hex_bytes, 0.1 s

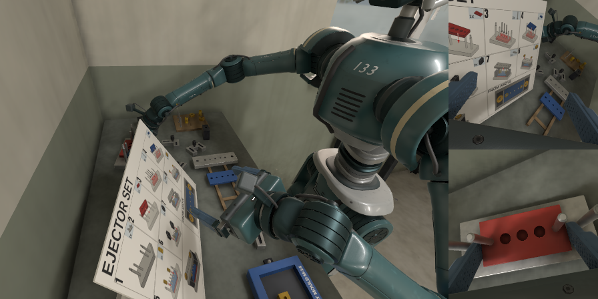R -317 532 727, -59 81 -7, -11 0 99, 104. L 15 331 319, -61 40 68, 63 -28 73, 110. Base. Camera 1424, 4 58 81, 100 -7 0

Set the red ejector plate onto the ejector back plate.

7F58058117FC7F8800000800800800800800800000800800800
